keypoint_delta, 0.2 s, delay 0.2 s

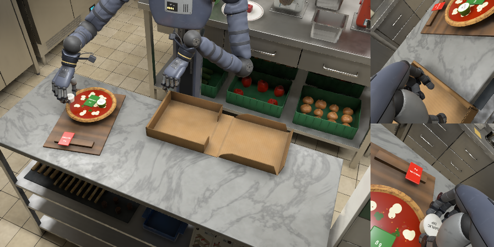R -475 1050 1146, -1 100 -1, -40 -1 -92, 31, tips 15 21 124, 21 67 125, 4 68 126, -13 61 122, -28 63 109. L -49 1031 1200, 0 100 0, 71 0 70, 29, tips 15 -16 124, 15 -78 125, 6 -43 74, -10 -40 66, -21 -39 60. Base. Camera 1149, 1 72 69, 100 -1 0

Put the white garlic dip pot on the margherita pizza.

R522534553495501487507502515t500507499i500497500m499495499r500500500 L500500500497500496503500503t500500500i500501500m500500500r500500501l500499500 B500500500
